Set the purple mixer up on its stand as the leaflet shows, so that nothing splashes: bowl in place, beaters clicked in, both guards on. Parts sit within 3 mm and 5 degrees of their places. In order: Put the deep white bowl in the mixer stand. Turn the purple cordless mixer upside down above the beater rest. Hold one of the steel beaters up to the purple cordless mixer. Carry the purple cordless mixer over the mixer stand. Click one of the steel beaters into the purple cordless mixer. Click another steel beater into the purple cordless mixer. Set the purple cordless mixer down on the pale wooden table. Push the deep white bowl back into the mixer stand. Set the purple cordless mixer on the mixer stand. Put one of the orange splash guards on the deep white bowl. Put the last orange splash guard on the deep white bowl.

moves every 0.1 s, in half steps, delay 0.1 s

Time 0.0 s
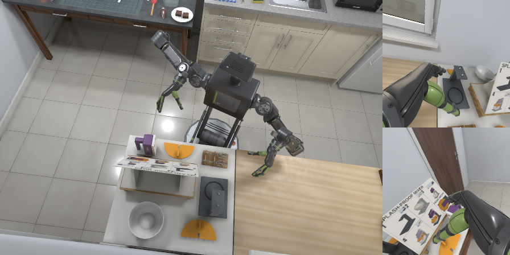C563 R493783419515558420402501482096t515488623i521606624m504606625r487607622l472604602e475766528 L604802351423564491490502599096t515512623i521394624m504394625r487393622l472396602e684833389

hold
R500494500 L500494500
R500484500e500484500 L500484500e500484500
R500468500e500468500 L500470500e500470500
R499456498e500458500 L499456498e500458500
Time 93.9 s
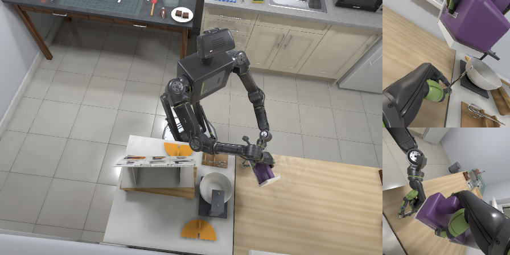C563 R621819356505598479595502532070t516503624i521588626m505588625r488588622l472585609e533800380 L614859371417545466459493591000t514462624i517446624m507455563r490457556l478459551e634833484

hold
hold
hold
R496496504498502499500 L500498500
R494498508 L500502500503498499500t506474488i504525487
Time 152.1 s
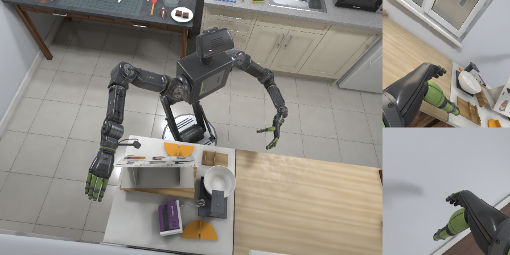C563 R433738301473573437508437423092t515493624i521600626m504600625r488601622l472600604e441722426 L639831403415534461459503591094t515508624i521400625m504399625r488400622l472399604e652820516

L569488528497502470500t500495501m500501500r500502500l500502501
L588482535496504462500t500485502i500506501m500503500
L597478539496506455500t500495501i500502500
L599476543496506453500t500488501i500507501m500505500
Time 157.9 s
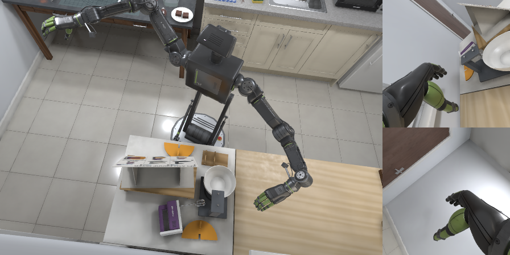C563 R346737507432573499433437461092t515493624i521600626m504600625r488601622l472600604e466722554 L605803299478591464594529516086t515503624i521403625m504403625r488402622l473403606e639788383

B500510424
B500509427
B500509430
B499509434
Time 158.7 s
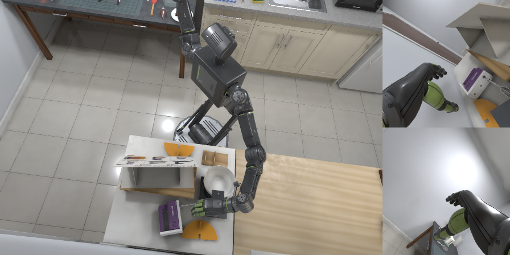C563 R378737585437573526423437491092t515493624i521600626m504600625r488601622l472600604e504722580 L532803291466591475593529477086t515503624i521403625m504403625r488402622l473403606e598788355

B500505459
B500505465
B499504471
B499503477
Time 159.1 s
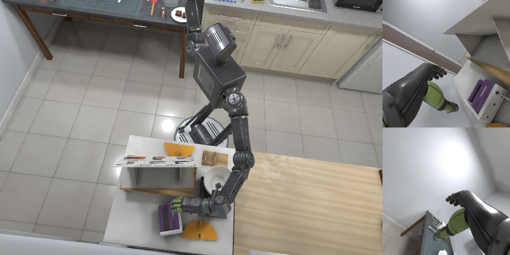C563 R392737604440573533423437500092t515493624i521600626m504600625r488601622l472600604e516722584 L510803294463591480590529466086t515503624i521403625m504403625r488402622l473403606e585788351

B500502483
B500501489
hold
hold
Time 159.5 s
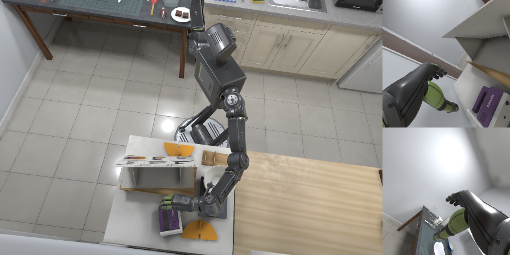C563 R398737611442573536423437504092t515493624i521600626m504600625r488601622l472600604e521722585 L502803296462591481588529462086t515503624i521403625m504403625r488402622l473403606e581788349

hold
hold
hold
E507500
E527500
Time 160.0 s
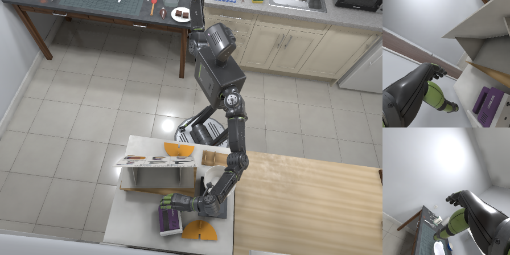C563 R398737611442573536423437504092t515493624i521600626m504600625r488601622l472600604e520722585 L502803296462591481588529462086t515503624i521403625m504403625r488402622l473403606e581788350

E558500
E591500
E620500
E640500
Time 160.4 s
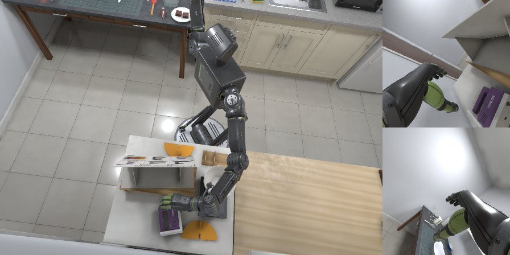C563 R398737611442573536423437504092t515493624i521600626m504600625r488601622l472600604e520722585 L502803296462591481588529462086t515503624i521403625m504403625r488402622l473403606e581788350

E650500
E647500
E633500
E608500
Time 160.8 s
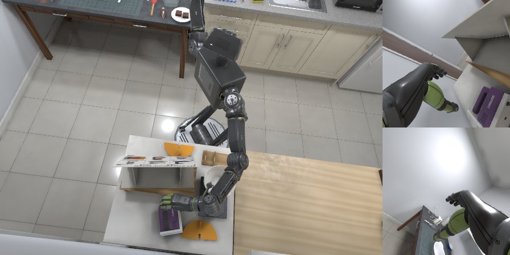C563 R398737611442573536423437504092t515493624i521600626m504600625r488601622l472600604e520722585 L502803296462591481588529462086t515503624i521403625m504403625r488402622l473403606e581788350

E574500
hold
hold
hold
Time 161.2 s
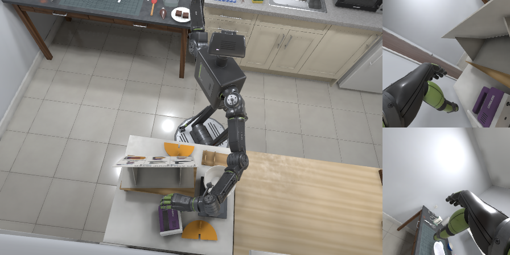C563 R398737611442573536423437504092t515493624i521600626m504600625r488601622l472600604e520722585 L502803296462591481588529462086t515503624i521403625m504403625r488402622l473403606e581788350

hold
hold
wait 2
R502500500
R498510494500498498500
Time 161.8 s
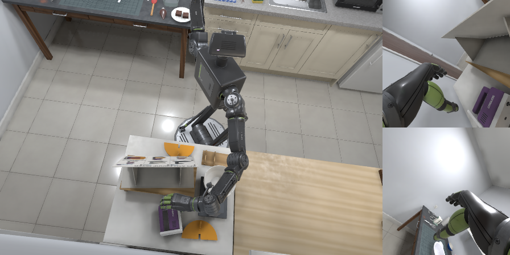C563 R398738611442573536423437504092t515493624i521600626m504600625r488601622l472600604e520722585 L502803296462591481588529462086t515503624i521403625m504403625r488402622l473403606e581788350

R489528484498496496500
R479550471496492492500
R472572457494488488500e473526515
R468594443493484484500e467538521
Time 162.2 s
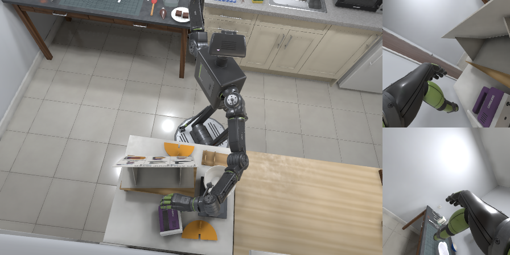C563 R394748605444577531419441501092t515493624i521600626m504600625r488601622l472600604e516725587 L503803296462591481588529462086t515503624i521403625m504403625r488402622l473403606e581788350

R467610429491480482500e461544520
R473626413489478480500e455550520
R480640399489476478500e453558520
R488648386487472478500e451568520
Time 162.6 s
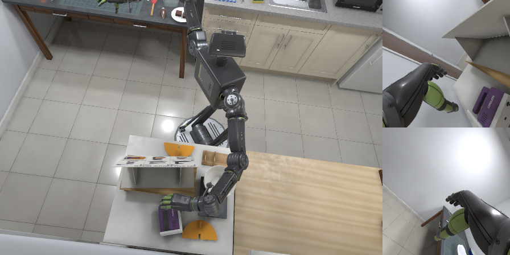C563 R388776586453587517412454491092t515493624i521600626m504600625r488601622l472600604e507735591 L502803296462591481588529462086t515503624i521403625m504403625r488402622l473403606e581788350

R501650376483470479500e453580520
R515648365481470479500e455590518
R531644359479470479500e458596514
R547632356477470481500
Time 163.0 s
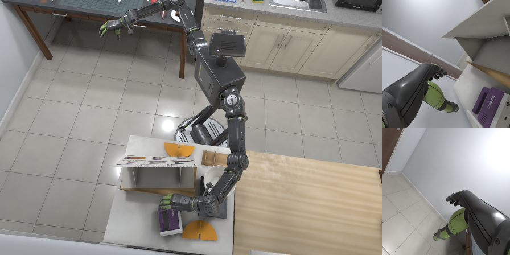C563 R391808556466594496409466476092t515493624i521600626m504600625r488601622l472600604e497754595 L502803296462591481588529462086t515503624i521403625m504403625r488402622l473403606e581788350

R558620354475470483500
R569604357475472485500
R577586363473474487500e492612496
R581566373472476489500e504614492
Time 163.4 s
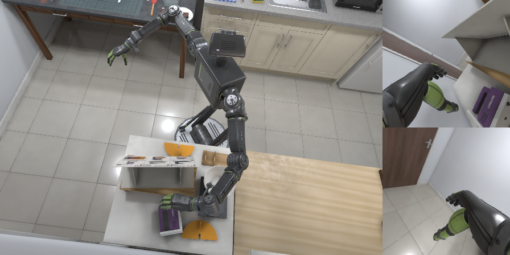C563 R405832524481594473411472463092t515493624i521600626m504600625r488601622l472600604e493778595 L502803296462591481588529462086t515503624i521403625m504403625r488402622l473403606e581788350

R584548385470480491500e514614487
R580532399470486493500e523608485
R577518409472490495500e529602479
R571506423472492497500e537596477
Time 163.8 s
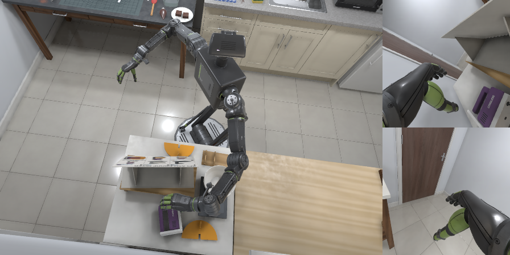C563 R423840500490587452414468460092t515493624i521600626m504600625r488601622l472600604e498802592 L502803296462591481588529462086t515503624i521403625m504403625r488402622l473403606e581788350

R564498438474494499500e541586474
R554494450476498499500e543578474
R547486462478500499500e543566472
R541484472480502501500e543556474
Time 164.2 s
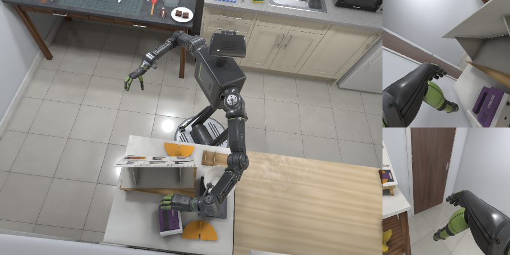C563 R435838488492577437415461465092t515493624i521600626m504600625r488601622l472600604e507819586 L502803296462591481588529462086t515503624i521403625m504403625r488402622l473403606e581788350

R533484481484504501500e541546476
R526486487486504501500e535538479
R520488491488504500500e529530481
R514490495492504500500e521522485
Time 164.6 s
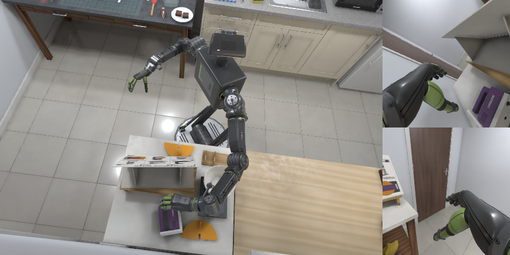C563 R441835484489570429414457472092t515493624i521600626m504600625r488601622l472600604e515828582 L502803296462591481588529462086t515503624i521403625m504403625r488402622l473403606e581788350

R510492498494502500500e516514489
hold
hold
R502498504
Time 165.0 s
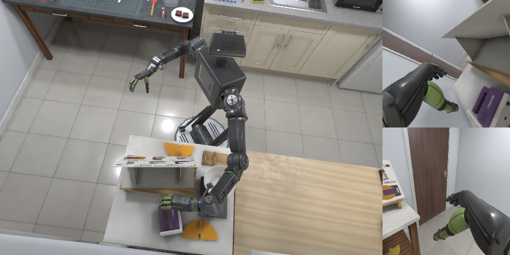C563 R442834483488568427414457473092t515493624i521600626m504600625r488601622l472600604e517830580 L502803296462591481588529462086t515503624i521403625m504403625r488402622l473403606e581788350

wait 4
R498498504
R498500506
hold
hold
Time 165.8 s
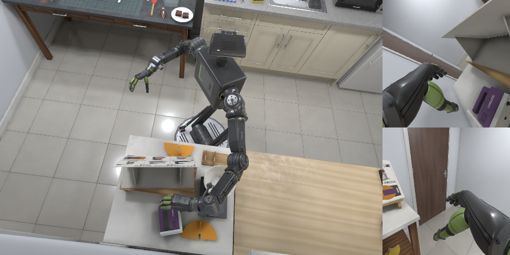C563 R441834484488568427414457473092t515493624i521600626m504600625r488601622l472600604e517829581 L502803296462591481588529462086t515503624i521403625m504403625r488402622l473403606e581788350

hold
L500506502500496498500t500502500i500498500m500498500r500498500l500498499
L500518502502492494500
L498538502506486490500r500499500
L496552500507482486500
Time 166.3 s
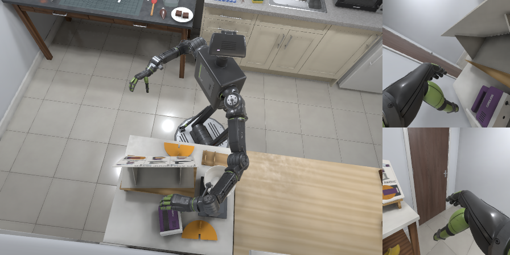C563 R441834484488568427414457473092t515493624i521600626m504600625r488601622l472600604e517829581 L502806296466592481590527466089t515505624i521401625m504401625r488400622l473402606e582790350

L496566500509478484500
L498570500511474484500
L500570500511472484500
L502570500511472484500
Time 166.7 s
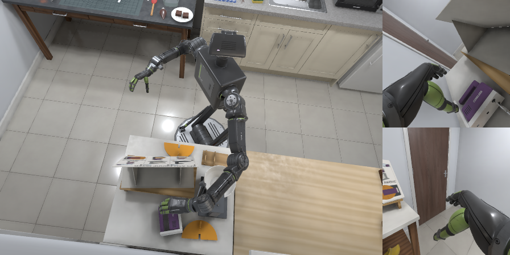C563 R441834484488568427414457473092t515493624i521600626m504600625r488601622l472600604e517829581 L502821295480597484597517485090t515505624i521401625m504401625r488400622l473402606e582793351

L502570504509474484500
L502572506509474484500
L502568510507476482500
L502564512503478480500
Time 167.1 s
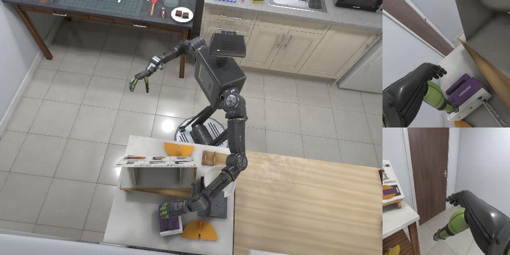C563 R441834484488568427414457473092t515493624i521600626m504600625r488601622l472600604e517829581 L503837296495599490600505506090t515505624i521401625m504401625r488400622l473402606e581797352

L500546510501484482500
L500528508500490488500
L502510506
hold
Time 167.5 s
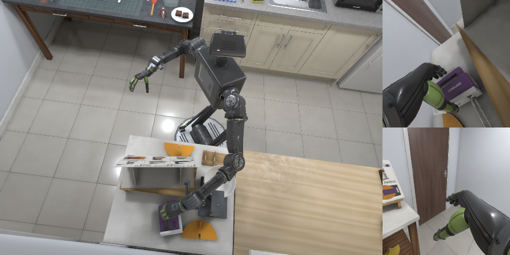C563 R441834484488568427414457473092t515493624i521600626m504600625r488601622l472600604e517829581 L504847297508599491599494516090t515505624i521401625m504401625r488400622l473402606e579799352

L502496502500500500500
hold
hold
hold
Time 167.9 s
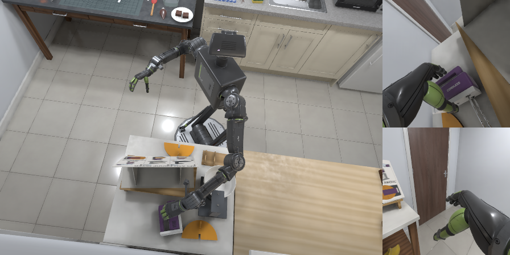C563 R442834484488568427414457473092t515493624i521600626m504600625r488601622l472600604e517829581 L504847297508599491598494516090t515505624i521401625m504401625r488400622l473402606e579799352

hold
hold
L502496504
hold
hold
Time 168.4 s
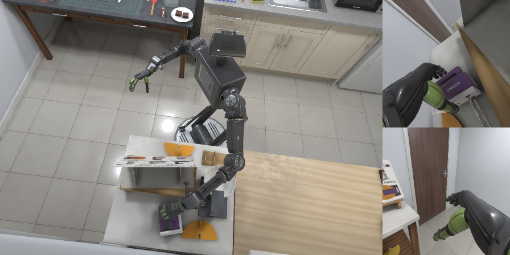C563 R442834484488568427414457473092t515493624i521600626m504600625r488601622l472600604e517829581 L504847298508599491599494516090t515505624i521401625m504401625r488400622l473402606e579799352

hold
L500502502
L502510500502500500500
L504520498
L504526498502500500500
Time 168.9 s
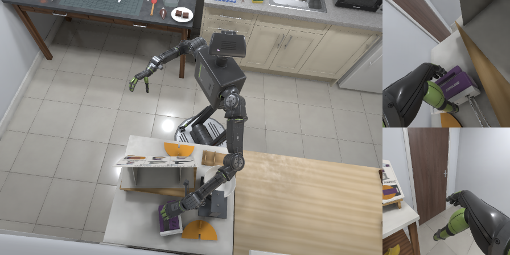C563 R441834484488568427414457473092t515493624i521600626m504600625r488601622l472600604e517829581 L504849297508599492598494516090t515505624i521401625m504401625r488400622l473402606e578800353

L504532500
L504532500
L504530500500500500500
L504526500
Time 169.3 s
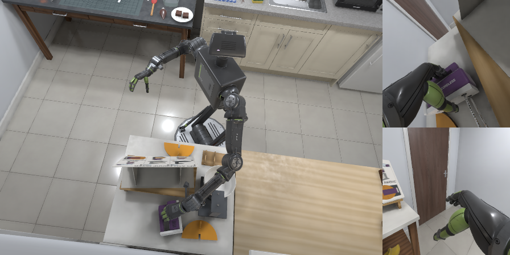C563 R441834484488568427414457473092t515493624i521600626m504600625r488601622l472600604e517829581 L505857296508599493598493516090t515505624i521401625m504401625r488400622l473402606e577802354

L502518500
L502510500
L500504502
hold
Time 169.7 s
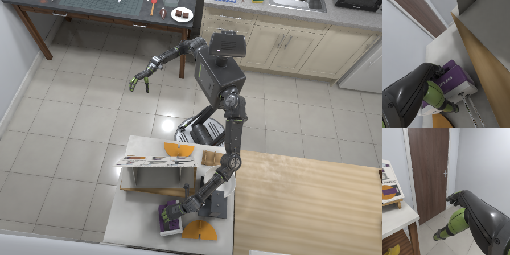C563 R441834484488568427414457473092t515493624i521600626m504600625r488601622l472600604e517829581 L505860296508599493598493516090t515505624i521401625m504401625r488400622l473402606e576804354

hold
L502496502
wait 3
Lt500494500i500505500m500505500r500505500l500505502
hold
Lt500494500i500504500m500505500r500505500l500505502
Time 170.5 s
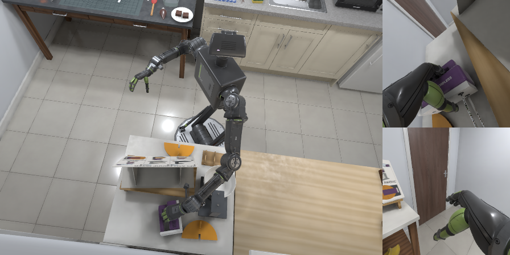C563 R441834484488568427414457473092t515493624i521600626m504600625r488601622l472600604e517829581 L505860296508599493598493516081t515501624i521405626m504405625r488404622l473408608e576804354

Lt500494500i500504500m500505500r500505500l499506501
Lt500494500i500505500m500505500r500505500l499505501
Lt500494500m500505500r500505500l499499500
Lt500499500i500504500m500505500r500505500
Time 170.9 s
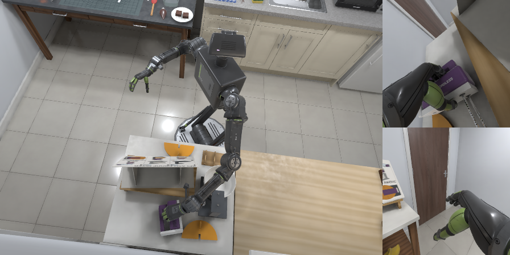C563 R441834484488568427414457473092t515493624i521600626m504600625r488601622l472600604e517829581 L505860296508599493598493516071t515496624i521410625m504410625r488410621l473414610e576804354

Li500505500m500505500r500505500
Lt500501500m500505500r500505500
Li500505500m499500500r500505500
Li500505500r500505500
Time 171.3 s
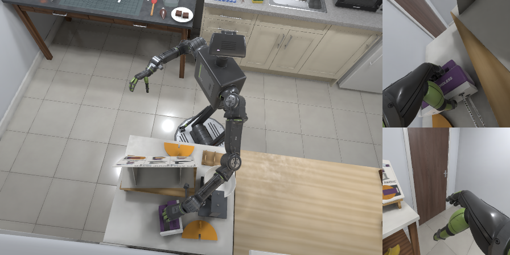C563 R441834484488568427414457473092t515493624i521600626m504600625r488601622l472600604e517829581 L505860296508599493598493516067t515496624i521415625m504415625r488415622l472410609e576804354

Lt500498500i501500500m500501500r499500500l500499500
Lt501478499i500508499m500506499r500502500l500501500
Lt502459493i499517498m500511498r500504500
Lt504448486i499526495m500514497r501507499l500501500
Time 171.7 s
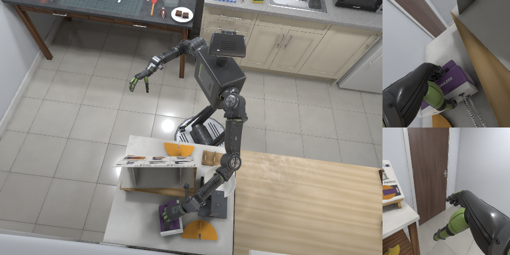C563 R442834484488568427414457473092t515493624i521600626m504600625r488601622l472600604e517829581 L505860296508599493598493516063t515493624i521416625m504415625r487416622l473413610e576804354

Li499526496r500508499
L500494502t504449485i500529495m501517497
L500490502
L498484500t502449485
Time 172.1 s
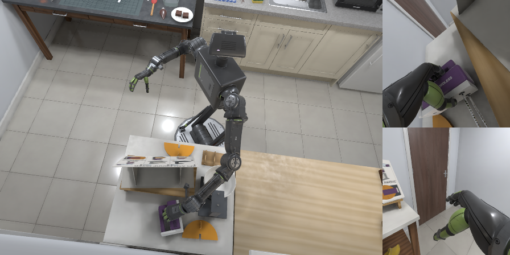C563 R441834484488568427414457473092t515493624i521600626m504600625r488601622l472600604e517829581 L505860296508599493598493516061t517492625i521416625m504416625r487416621l473414610e576804354

L498474500r501508499
L498466500e502482492
L498462500
L498462500
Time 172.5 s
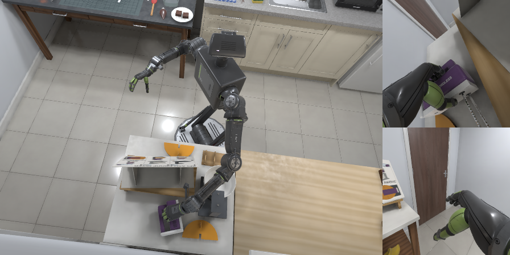C563 R441834484488568427414457473092t515493624i521600626m504600625r488601622l472600604e517829581 L504856295508599493598493516061t518492625i521416625m504416625r488417621l473414610e576801353

L498472502t500449485
L500482502
hold
hold
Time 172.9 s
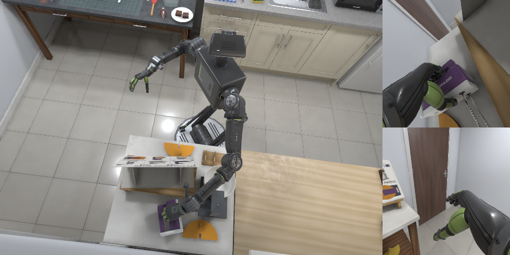C563 R441834484488568428414457473092t515493624i521600626m504600625r488601622l472600604e517829581 L504853295508599493598493516061t517492625i521416625m504416625r488417621l473414610e576800353

hold
Lt499449485
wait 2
L500482500496502504500
L496468496496504510500
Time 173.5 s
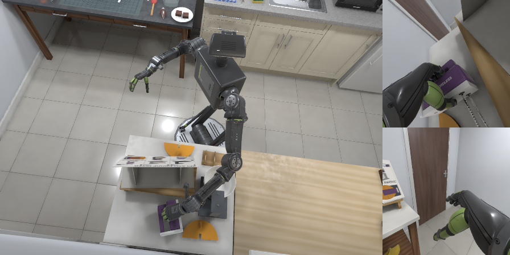C563 R441834484488568427414457473092t515493624i521600626m504600625r488601622l472600604e517829581 L504853295508599493598493516061t516492625i521416625m504416625r488416621l473414610e577800353

L492446490495506518500
L488426488493508526500
L486410493493510534500
L482404501495510538500
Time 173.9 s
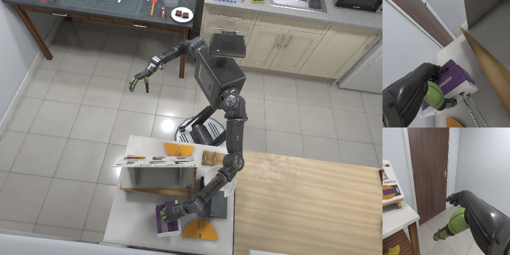C563 R441834484488568427414457473092t515493624i521600626m504600625r488601622l472600604e517829581 L501841292492599489599510511061t516492625i521416625m504416625r488416621l473414610e580798352

L482406509499508538500
R500498504 L483410515503506538500
L487416521505504536500t499449485l500497499
L491422522507502534500
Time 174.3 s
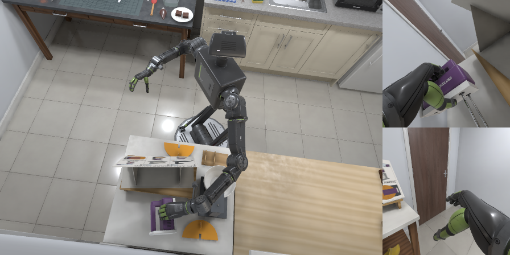C563 R441834484488568428414457473092t515493624i521600626m504600625r488601622l472600604e517829581 L496823294464593491593537506061t516492625i521416625m504416625r488416621l473414610e584798352

L501428522511500534500
L515430519515498533500e534502503
L532434511517494531500e546500506
L548438504519490531500e552502508
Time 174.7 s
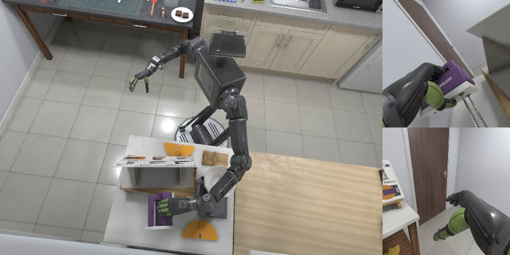C563 R441834484488568428414457473092t515493624i521600626m504600625r488601622l472600604e517829581 L496808298442582499581557510061t515492624i521416625m504416625r488416621l474413610e592799353

L564444498521488529500e559504514
L576448491523486527500
L585452485523484527500
L589456483525482525500r501508500l498499500
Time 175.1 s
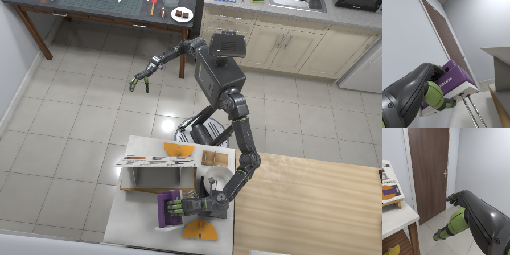C563 R441834484488568427414457473092t515493624i521600626m504600625r488601622l472600604e517829581 L509796297426568504566570527061t514493624i521416625m504416625r488416621l474413610e605801357

L593464482525482521500
L595468484523482519500
L598474486521482519500
L598478490519482519500
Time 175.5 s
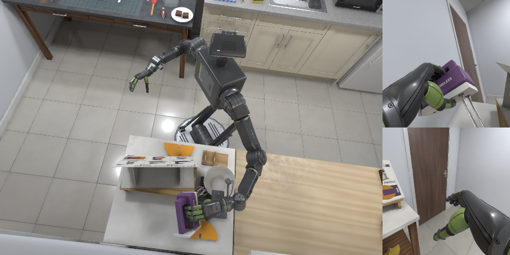C563 R441834484488568427414457473092t515493624i521600626m504600625r488601622l472600604e517829581 L527789293416554505550573548061t513493624i521417625m504416625r488416622l472412610e614807364

L600482496517480519500t504449485r501508499l501500500
L602484500515478519500
L600488504513478520500e532538551
L598492508511478520500e532536553
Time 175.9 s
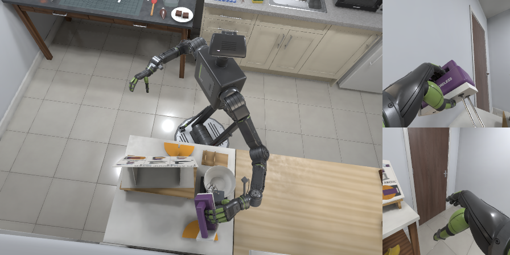C563 R442834484488568427414457473092t515493624i521600626m504600625r488601622l472600604e517829581 L548786292409542497531572563061t513493624i521417625m504416625r488416622l472412609e622815374

L597496512509476520500e528536557
L597498514507476520500e522536559
L597500518505476518500e518536559
L597504520503474518500t505448485i499527495m500515497e516536561
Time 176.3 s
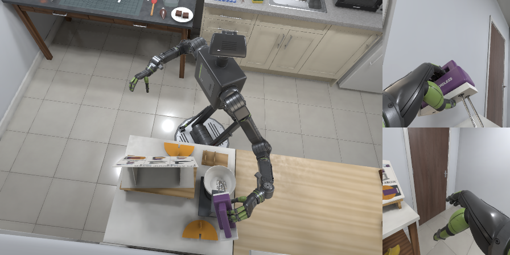C563 R442834484488568427414457473092t515493624i521600626m504600625r488601622l472600604e517829581 L569785293406529483509570571061t513493624i521417625m504416625r488416622l473412609e627822387

L595504524501474518500
L593506526501474516500
L589510527501474516500
L589512529501472516500t506448485
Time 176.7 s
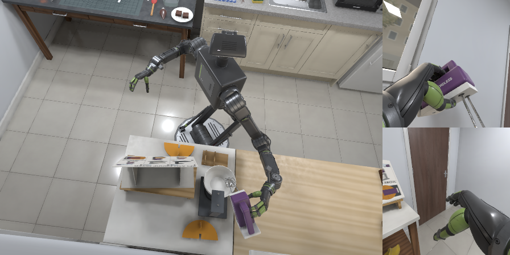C563 R442834484488568427414457473092t515493624i521600626m504600625r488601622l472600604e517829581 L591786297408518464486569571061t513493624i520417625m503416625r488416622l473412610e629830401

L587516529501472516500
L587518529501472516500e488528554
L585522529501472518500e486526551
L583526527501472516500e482524549
